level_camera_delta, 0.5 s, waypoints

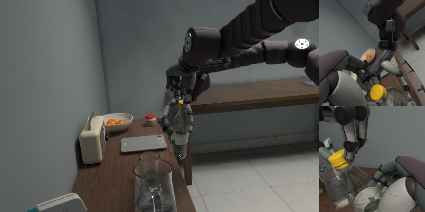R 49 338 884, 3 69 -72, -98 -12 -16, 49, tips 17 9 140, 20 73 141, 3 74 141, -12 71 136, -28 68 120. L 59 235 858, -13 97 21, 25 24 -94, 22, tips 15 -22 140, 24 -61 140, 5 -58 139, -9 -36 57, -23 -36 51. Camera 1358, -2 27 96, 100 6 0

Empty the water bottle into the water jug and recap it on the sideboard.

R500499500500497500485t501533493i499480495m501489497r501496499l500501500 L501502500499505500485t503471491i497519492m500509496r500500500l500500500
